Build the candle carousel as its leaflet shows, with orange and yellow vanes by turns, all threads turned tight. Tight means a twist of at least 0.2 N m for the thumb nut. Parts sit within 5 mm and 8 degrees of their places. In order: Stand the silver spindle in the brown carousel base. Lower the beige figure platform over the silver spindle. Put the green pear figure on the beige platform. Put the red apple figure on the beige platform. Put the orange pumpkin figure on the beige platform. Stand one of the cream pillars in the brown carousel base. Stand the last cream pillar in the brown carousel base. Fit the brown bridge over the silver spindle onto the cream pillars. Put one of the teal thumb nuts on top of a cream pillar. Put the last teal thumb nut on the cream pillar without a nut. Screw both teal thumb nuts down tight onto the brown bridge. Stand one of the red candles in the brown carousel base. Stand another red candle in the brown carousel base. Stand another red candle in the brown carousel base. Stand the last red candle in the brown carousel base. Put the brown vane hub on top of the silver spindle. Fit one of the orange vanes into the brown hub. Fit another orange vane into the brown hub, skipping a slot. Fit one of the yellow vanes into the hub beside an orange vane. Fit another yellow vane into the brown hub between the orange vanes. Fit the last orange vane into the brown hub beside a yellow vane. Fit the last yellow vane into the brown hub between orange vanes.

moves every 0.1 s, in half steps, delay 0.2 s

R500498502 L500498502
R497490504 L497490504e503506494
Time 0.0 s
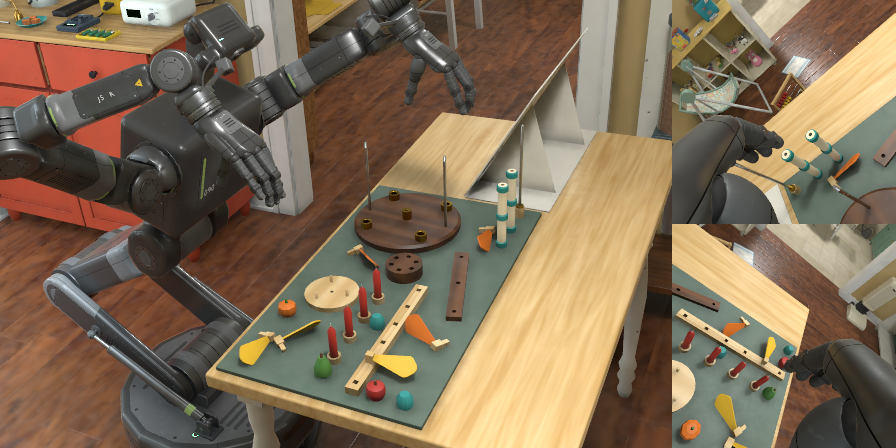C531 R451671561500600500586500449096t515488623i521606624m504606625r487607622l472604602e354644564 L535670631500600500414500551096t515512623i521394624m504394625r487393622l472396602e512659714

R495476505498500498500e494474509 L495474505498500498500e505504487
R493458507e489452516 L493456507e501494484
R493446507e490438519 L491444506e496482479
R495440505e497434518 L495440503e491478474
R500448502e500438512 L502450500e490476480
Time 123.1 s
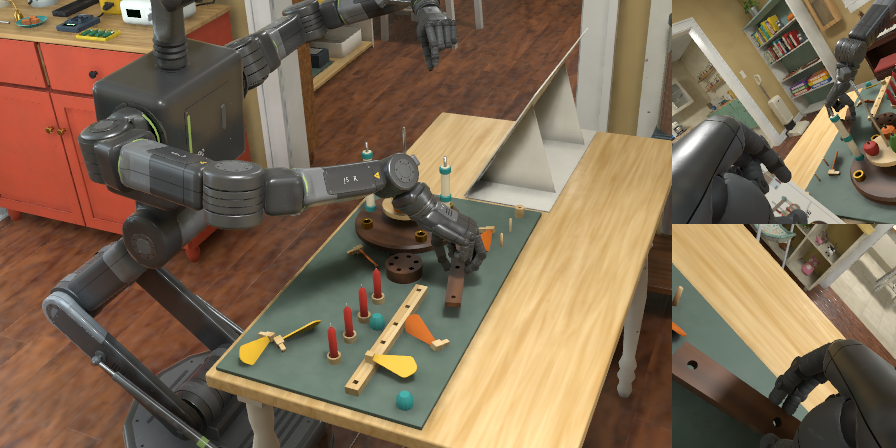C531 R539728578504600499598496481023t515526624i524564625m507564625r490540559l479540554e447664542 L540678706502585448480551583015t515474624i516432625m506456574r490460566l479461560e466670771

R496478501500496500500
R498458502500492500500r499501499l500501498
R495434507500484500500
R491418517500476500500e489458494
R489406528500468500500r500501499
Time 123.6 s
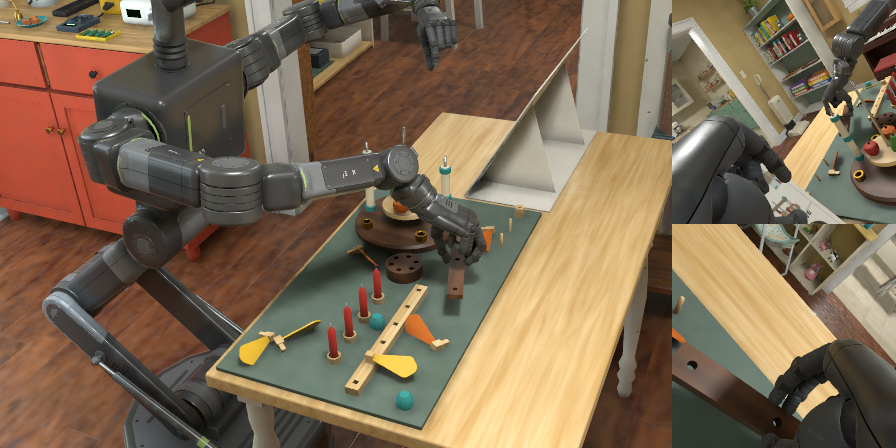C531 R539721579503600499599496487023t515526624i524564625m507564625r490541557l478542551e446660541 L540678706502585448480551583015t515474624i516432625m506456574r490460566l479461560e466670771

R484408540500462500500
R480414549498456500500
R477424555498454500500
R476432563500454500500
R475438567500454500500
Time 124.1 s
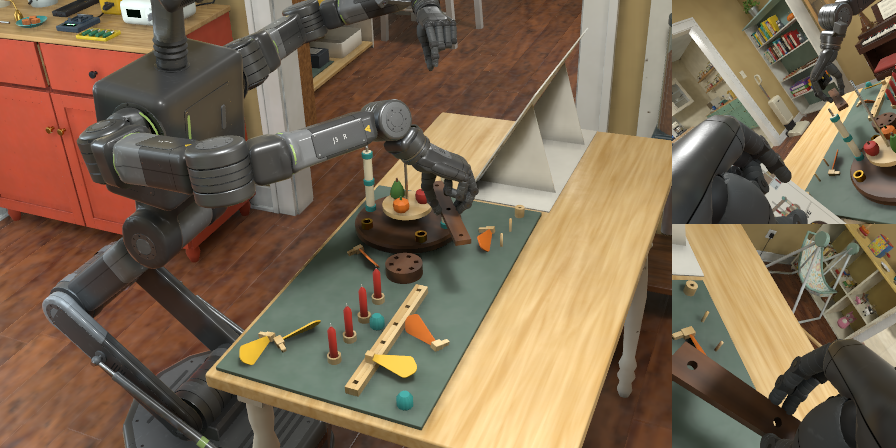C531 R535700588504600499598496519023t515526624i524564625m507564625r490542556l478542551e444652540 L540678706502585448480551583015t515474624i516432625m506456574r490460566l479461560e466670771

R474444570498452500500e514486521
R474448574498452500500e516482525
R471454576500454500500
R471454580500456500500i499492498m499488495r500501500
R468456583498458500500
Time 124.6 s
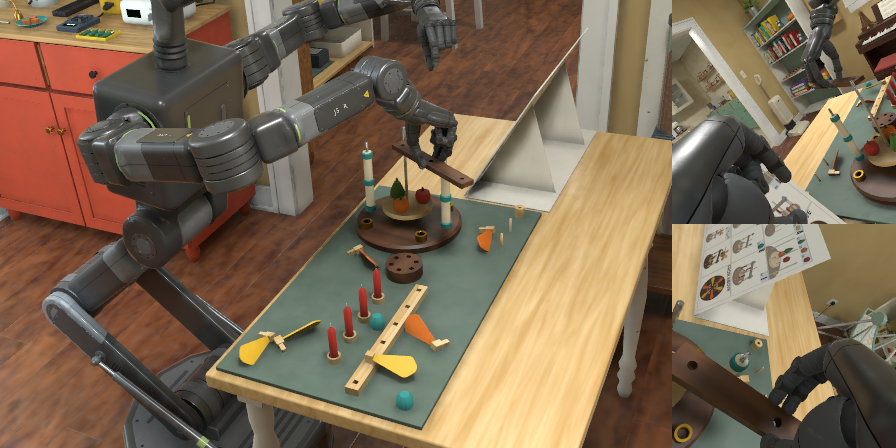C531 R528684610504600500578497562023t515526624i524564625m507564625r490542556l478542551e447648546 L540679706502585448480551583015t515474624i516432625m506456574r490460566l479461560e466670771

R467460585498460500500
R468470582500468500500
R472480574500476500500
R480496553500484500500
R486510530500490500500
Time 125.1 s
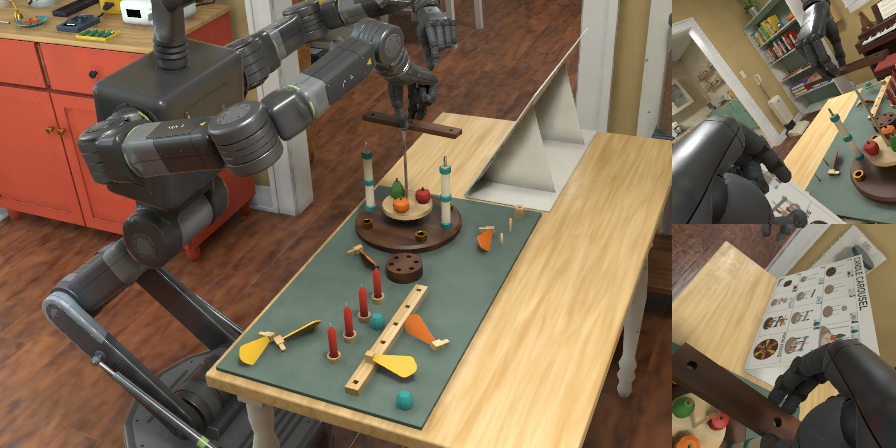C531 R521675632505600500554498584023t515526624i524564625m507564625r490543556l478542551e454646556 L540678706502585448480551583015t515474624i516432625m506456574r490460566l479461560e466670771

R492512511
Re500498502
hold
R498496500
hold
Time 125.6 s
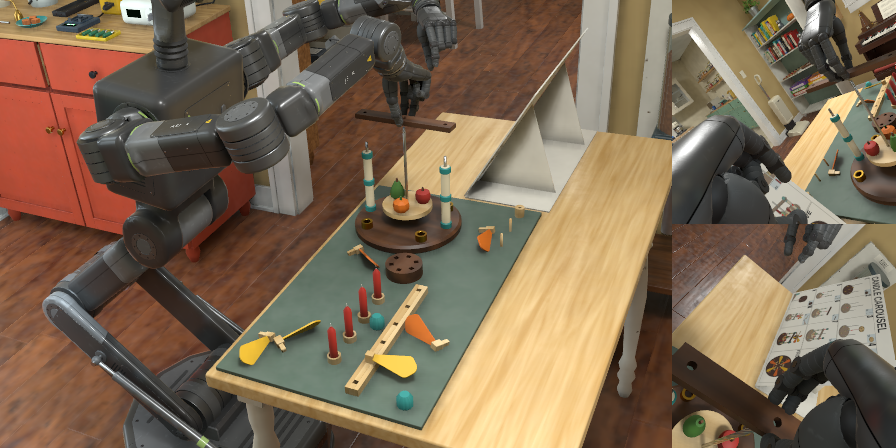C531 R519677636505600500551498586023t515526624i524564625m507564625r490543556l478542551e455646558 L540678706502585448481551584015t515474624i516432625m506456574r490460566l479461560e466669771

R496502499502500498500
R494504497504500499500
R494506497506500501500
R496506499
R496508499
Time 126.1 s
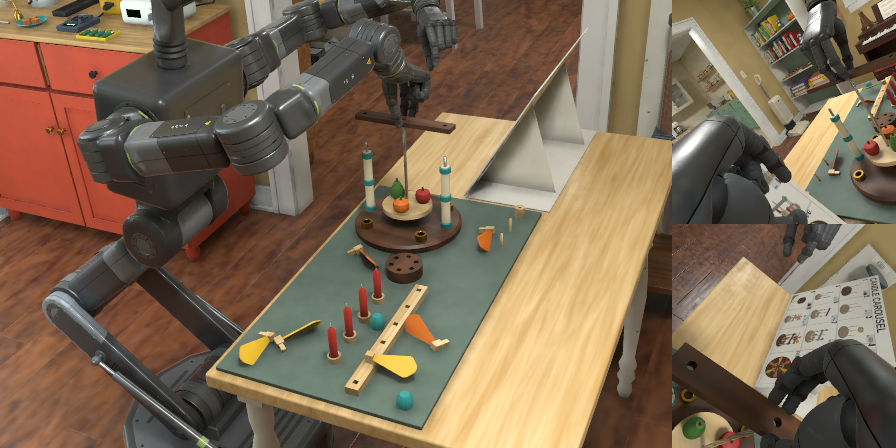C531 R519678636505600502551496586023t515526624i524564625m507564625r490543556l478542551e455648557 L540678706502585448480551583015t515474624i516432625m506456574r490460566l479461560e466669771

R496508499
R496506499
hold
hold
hold
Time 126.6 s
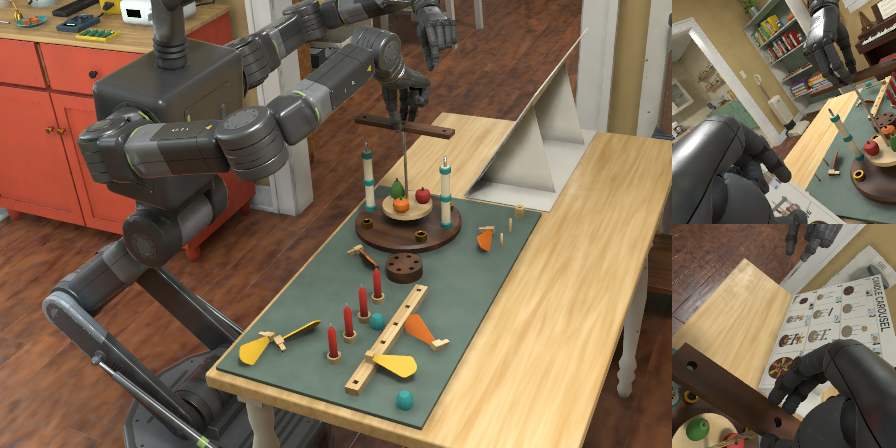C531 R519680636504600503551495586023t515526624i524564625m507564625r490543556l478542551e455650556 L540678706502585448480551583015t515474624i516432625m506456574r490460566l479461560e466669771

R498514500
R498530498
R498534498
R498526498e500508498
R496520499
R496516499
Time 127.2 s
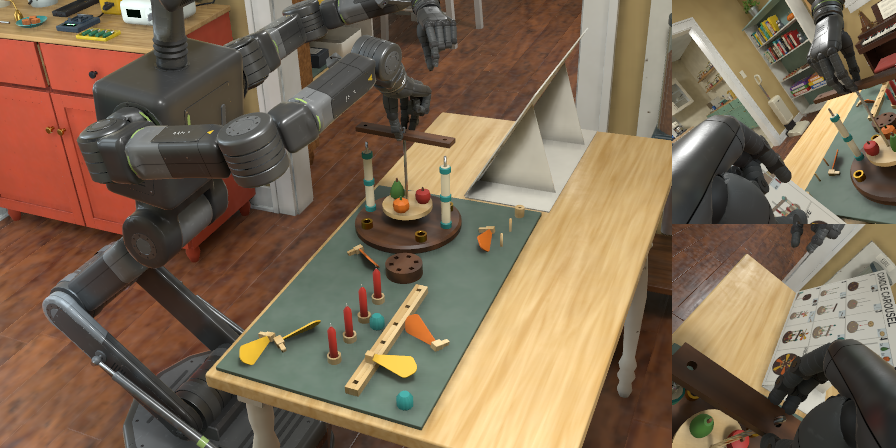C531 R519686636504600503551495586023t515526624i524564625m507564625r490543556l478542551e455653555 L540678706502585448480551584015t515474624i516432625m506456574r490460566l479461560e466669771

R498516500
R498514498t502520494m499487494
R498512500
R496512499
hold
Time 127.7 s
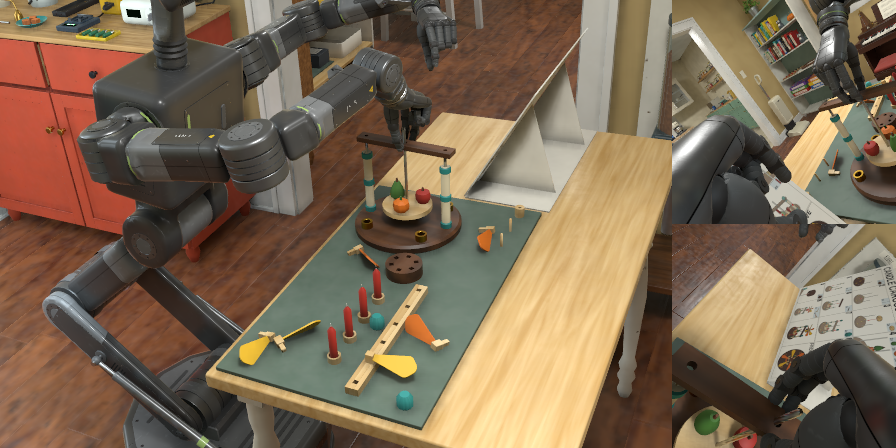C531 R519691636504600503551495586023t515526624i524564625m507564625r490543556l478542551e455655555 L540678706502585448480551583015t515474624i516432625m506456574r490460566l479461560e466669771

hold
hold
R498506500
R498516500
R498520500
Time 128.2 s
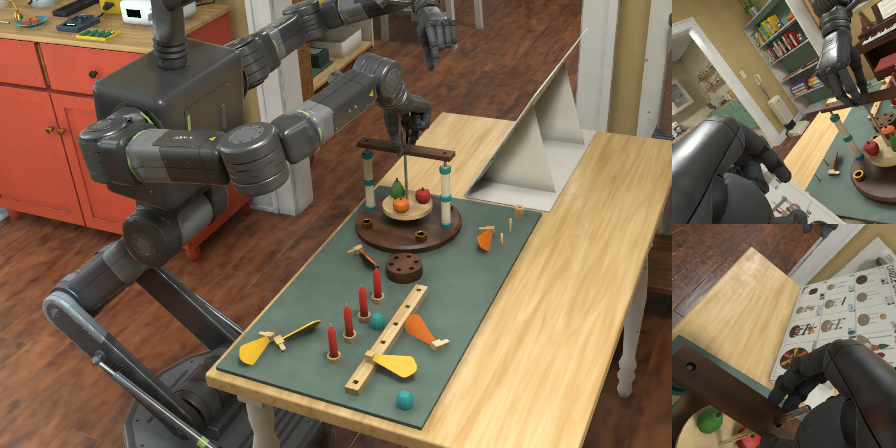C531 R519693636504600503551495586023t515526624i524564625m507563625r490543556l478542551e455656555 L540678706502585448480551583015t515474624i516432625m506456574r490460566l479461560e466669771

R498516500t501515496i499494498m499491496
R498508500t500505499i500498500m500497499
R498508500t500499500i500501500m500501500
Rt500499500i500502500
Rt500499500i500502500m500502500
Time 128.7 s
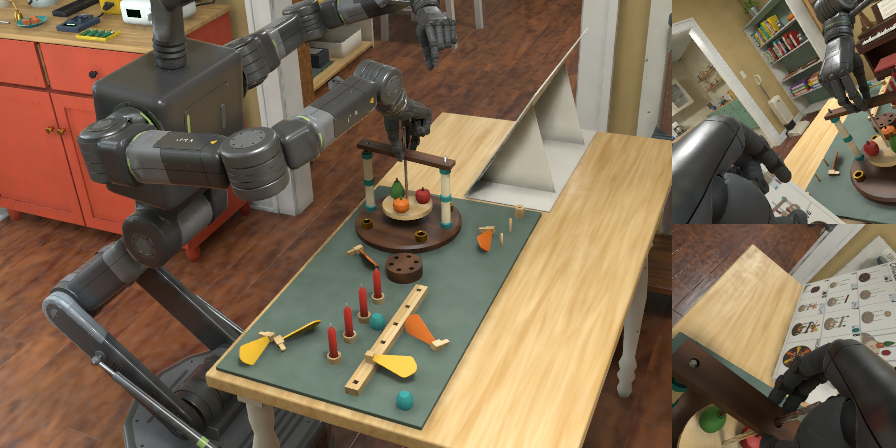C531 R519696636505600503551495586024t515525624i524564625m507564625r490543556l478542551e455658554 L540678706502585448481551583015t515474624i516432625m506456574r490460566l479461560e466669771

Rt500498500i500503500m500502500
Rt500495500i500506500m500507500r500499501l500499501
Rt500494500i500507500m500508500r500500503
Rt500497500r500499504l500499504
Rl500499503
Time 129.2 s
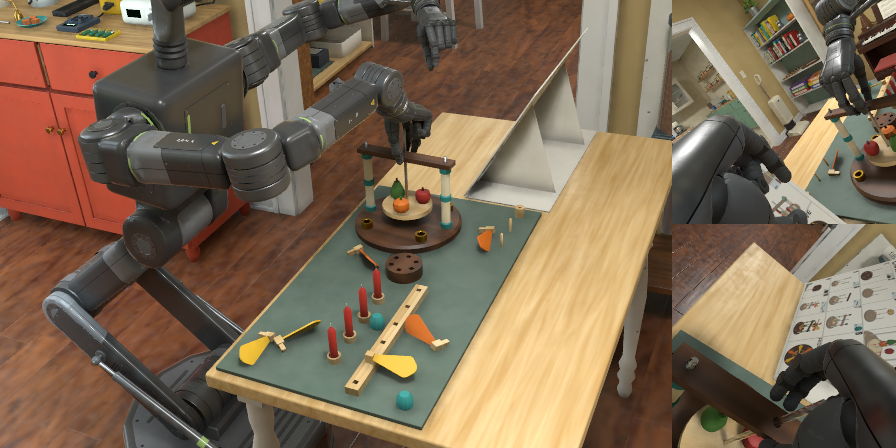C531 R519697636504600503551495586037t515519624i524571625m507571625r490542557l478541551e455658555 L540678706502585448480551584015t515474624i516432625m506456574r490460566l479461560e466669771

R496488499t500506500i499499500m499498500r500498507l501498507
R496470499t501512498i499495499m499495499r500499504l501499504
R496450499t500502500i499500500m500499500r500499504l501500504
R498438500t500507499i500497500m500497500r500500501l500500501e502464513
R498432498t500504499e500460512
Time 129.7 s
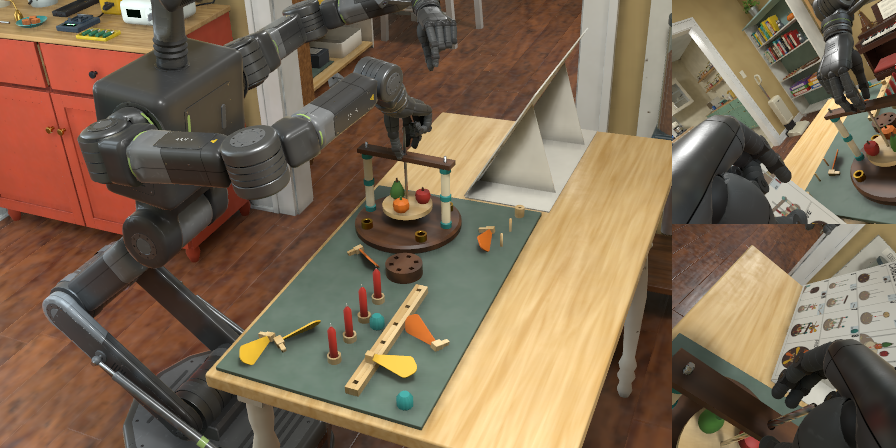C531 R519694636504600503551495586029t515526624i523570625m506570625r490541564l479539558e455657555 L540678706502585448480551583015t515474624i516432625m506456574r490460566l479461560e466669771

R499430496t500500499i500499500m500501500e498462512
R498434487500498500500t500492501i500504500m500504500r500500501
R501444472t500490501i500505500m500505500l501500501
R506466446
R509494422
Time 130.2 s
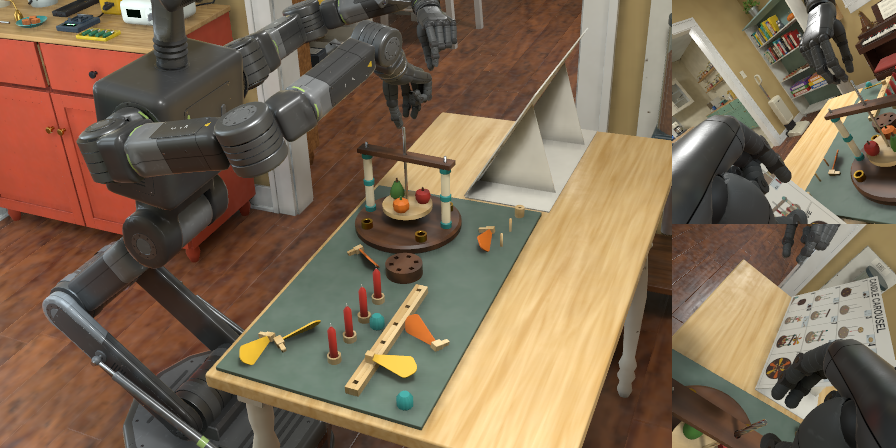C531 R520675633504600503550495587036t515522624i523573625m506573625r490540566l479539559e454647556 L540678706502585448480552583015t515474624i516432625m506456574r490460566l479461560e466670771

R512522403502498500500
R514544395e476538453
R510556394e474540454
R506562395500498500500e472544456
R495562397e468546455
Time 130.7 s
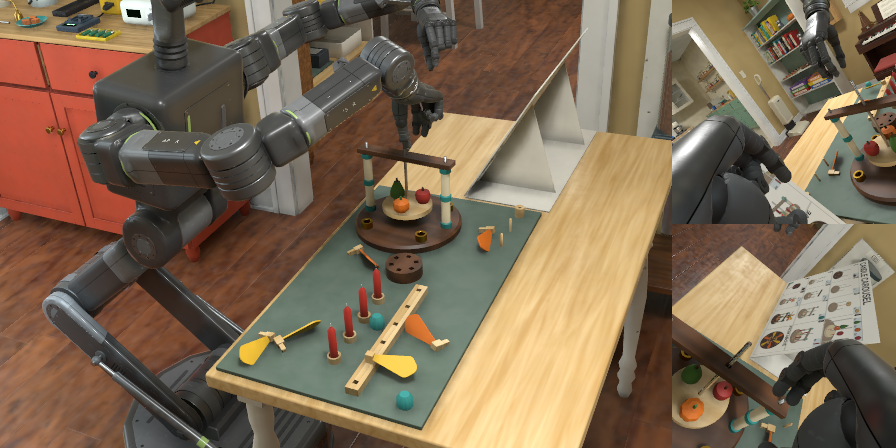C531 R523682608504600504549495587040t515519624i523574625m506574625r490540566l479539560e448655545 L540678706502585448480551584015t515474624i516432625m506456574r490460566l479461560e466670771

R485564397502496500500e462546454
R476562400
R466564400
R455564404500498500500
R448562407502496500500e437538457
